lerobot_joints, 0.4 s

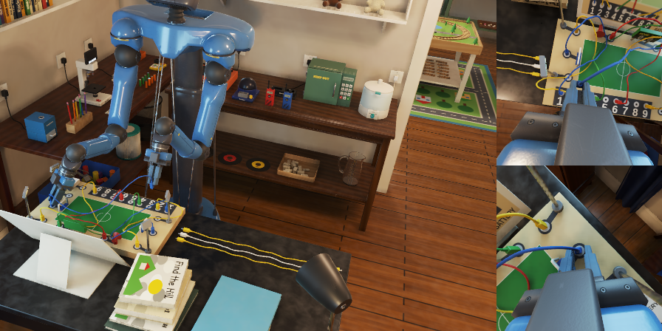R joints 0 19 91 -17 -84 32, 643 -277 58, 44 -29 -85, -55 -83 0, 22. L joints -16 14 127 -9 -110 11, 536 118 190, 53 0 -85, 0 -100 0, 12. Torso joints 597. Base. Camera 1936 830 1306, -81 -19 -55, -28 96 8
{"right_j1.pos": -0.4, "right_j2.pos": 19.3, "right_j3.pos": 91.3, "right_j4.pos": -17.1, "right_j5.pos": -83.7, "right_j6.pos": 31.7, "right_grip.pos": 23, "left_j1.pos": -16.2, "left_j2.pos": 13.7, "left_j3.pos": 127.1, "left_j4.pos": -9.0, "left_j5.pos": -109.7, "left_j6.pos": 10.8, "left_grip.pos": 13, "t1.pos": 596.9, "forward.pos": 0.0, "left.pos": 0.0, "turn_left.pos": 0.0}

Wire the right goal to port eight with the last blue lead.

{"right_j1.pos": -0.9, "right_j2.pos": 18.9, "right_j3.pos": 93.6, "right_j4.pos": -17.4, "right_j5.pos": -85.6, "right_j6.pos": 31.6, "right_grip.pos": 23, "left_j1.pos": -16.5, "left_j2.pos": 13.7, "left_j3.pos": 127.1, "left_j4.pos": -9.2, "left_j5.pos": -109.7, "left_j6.pos": 11.0, "left_grip.pos": 0, "t1.pos": 596.9, "forward.pos": 0.0, "left.pos": -0.1, "turn_left.pos": 0.0}
